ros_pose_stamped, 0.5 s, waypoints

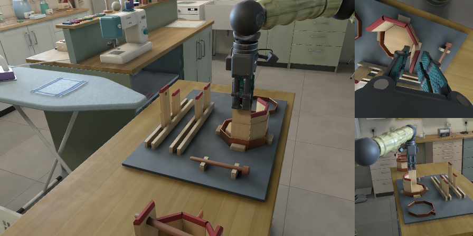R 704 -232 173, -1 -1 -100, 14 99 -1, 30. Camera 670 530 532, 26 -84 -48, -96 -27 -5
pose: {position: {x: 0.7044, y: -0.2325, z: 0.1735}, orientation: {x: -0.072, y: -0.997, z: 0.004, w: 0.006}}
gripper: {position: 0.0300}

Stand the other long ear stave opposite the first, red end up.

pose: {position: {x: 0.7214, y: -0.2385, z: 0.2443}, orientation: {x: -0.046, y: -0.999, z: 0.003, w: 0.005}}
gripper: {position: 0.0340}
